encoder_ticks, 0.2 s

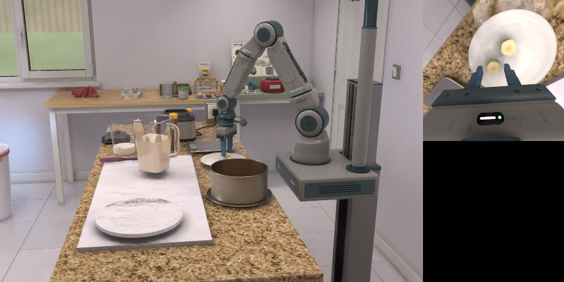R joints 33 24 -5 129 4 28 -5, 364 -232 41, -1 0 -100, 60 80 0, 48. Torso joints 598. Base. Camera 695 1783 669, -12 -95 -27, -99 13 -1
2420,2324,1988,3512,2098,2363,1992,48,598,0,0,2048

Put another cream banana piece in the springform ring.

2425,2354,1994,3515,2103,2329,1987,48,598,0,0,2048
